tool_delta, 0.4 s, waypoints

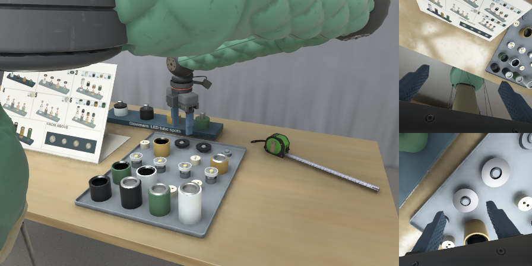R -49 436 969, 0 100 0, 61 0 -79, 65. L -439 28 852, 0 100 0, 99 0 -16, 110. Camera 511, 1 43 90, 100 -1 0

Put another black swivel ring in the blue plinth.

R501500545 L500500500500500500500
